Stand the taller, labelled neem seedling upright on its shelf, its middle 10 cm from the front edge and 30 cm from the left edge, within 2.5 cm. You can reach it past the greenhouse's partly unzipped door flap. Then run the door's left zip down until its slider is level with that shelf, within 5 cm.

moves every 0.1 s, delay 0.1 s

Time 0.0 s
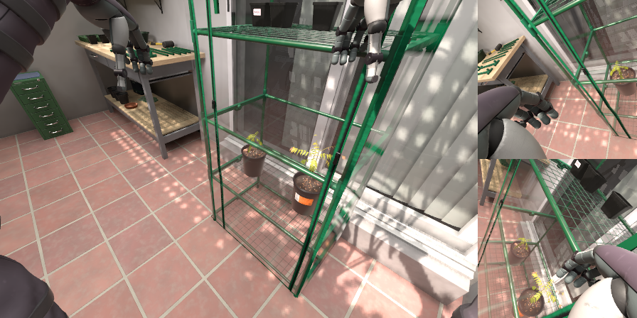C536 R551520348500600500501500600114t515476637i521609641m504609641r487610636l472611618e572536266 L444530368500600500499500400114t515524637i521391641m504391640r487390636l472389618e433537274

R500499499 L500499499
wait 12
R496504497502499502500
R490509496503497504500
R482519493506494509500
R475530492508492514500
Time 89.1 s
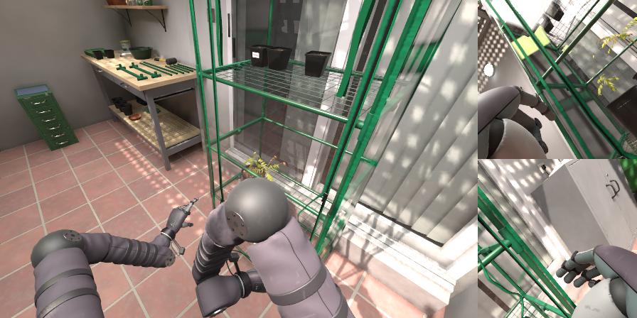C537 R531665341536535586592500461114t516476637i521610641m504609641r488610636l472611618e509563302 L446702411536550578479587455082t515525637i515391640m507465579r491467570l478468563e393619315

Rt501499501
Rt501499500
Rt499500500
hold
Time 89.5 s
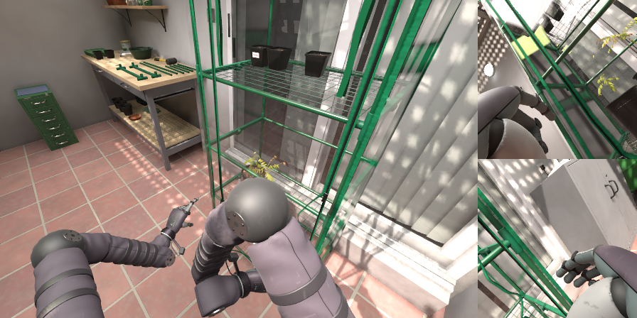C537 R530665341537534586592501461114t516475637i521610641m504609641r488610636l472611618e509563302 L446702411536550578479587455082t515525637i515391640m507465579r491467570l478468563e393619315

R500500500499499500500
R499501500498498500500 L501500498498501501500
R495503500494496501500 L501502497495503503500
R492505500491494502500 L501504495492505506500
R488507500486491503500 L501506493489506508500
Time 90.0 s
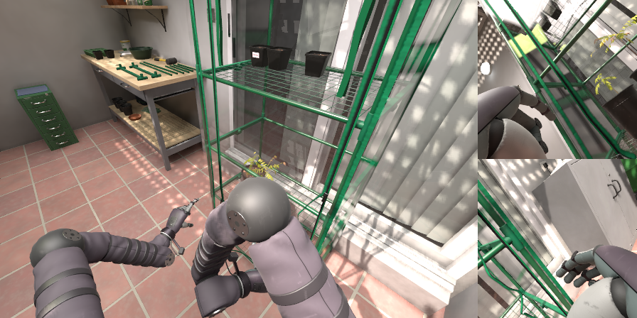C537 R529666341534538586593499463114t515475637i521610641m504609641r488610636l472611618e509563302 L446703410537553576477585452082t515525637i515391640m507465579r491467570l478468563e393618315

R485509500483489504500 L502509492486508510500
R483510500481487504500 L502510491484508511500
R481511501481487505500 L503511491483509512500
R481511501481486505500 L501511490482509512500
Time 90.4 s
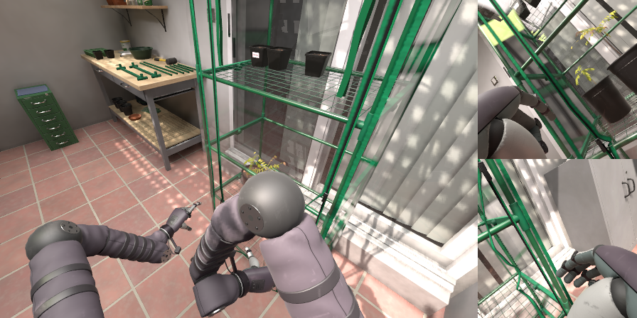C537 R524670341522555581597497475114t515475637i521610641m504609641r488610636l472611618e514560302 L447707408536568564464574443082t515525637i515391640m507465579r491467570l478468563e395610316

R481511502480486505500 L502510491483509512500
R482511502481487504500 L502511491483509512500
R484510502482488504500 L503511491483509512500
R487508501486491503500 L502511491483508512500
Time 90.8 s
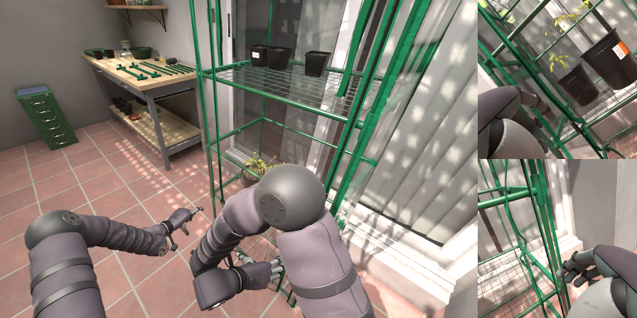C537 R517674341508572569599498490114t515475637i521610641m504609641r488610636l472611618e520556302 L447712404532583546449556435082t515525637i515391640m507465579r491467570l478468563e398602317

R491505501490493503500 L502510492485507511500
R494503500494496502500 L502508494488506509500
L501505496491504506500
L502502497494503504500
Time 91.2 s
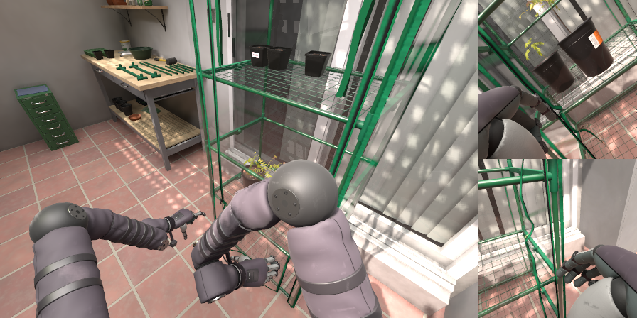C537 R513677341501579561600500498114t515475637i521610641m504609641r488610636l472611618e525555303 L447716401525592529438538432082t515525637i515391640m507465579r491467570l478468563e402598319

L501501498
hold
hold
hold
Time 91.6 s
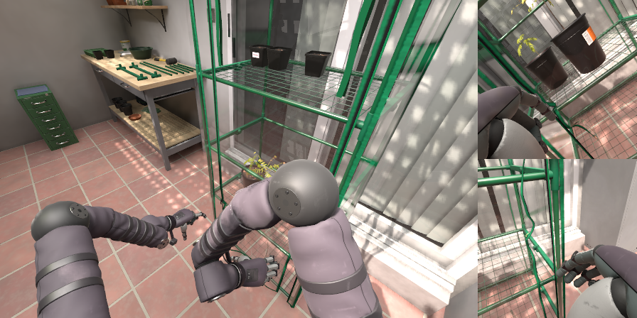C537 R513677341501580560600501498114t515475637i521610641m504609641r488610636l472611618e525555303 L448716400523594525436534431082t515525637i515391640m507465579r491467570l478468563e403597319

hold
hold
hold
hold
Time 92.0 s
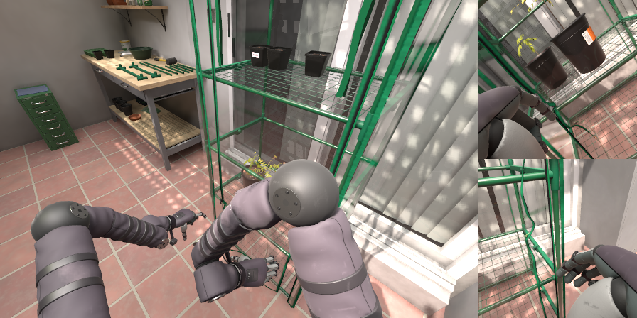C537 R513677341501580560600501498114t515475637i521610641m504609641r488610636l472611618e525555303 L448716400523594525436534431082t515525637i515391640m507465579r491467570l478468563e403597319

hold
hold
hold
hold
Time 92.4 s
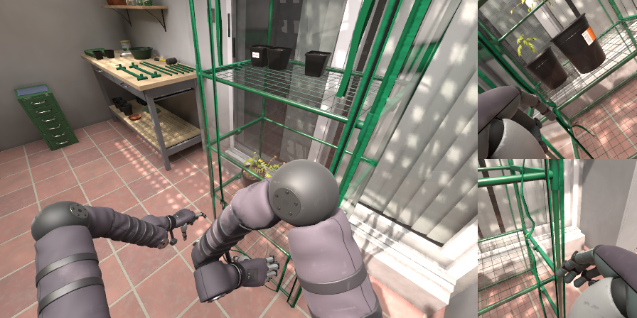C537 R513677341501580560600501498114t515475637i521610641m504609641r488610636l472611618e525555303 L448716400523594525436534431082t515525637i515391640m507465579r491467570l478468563e403597319

done
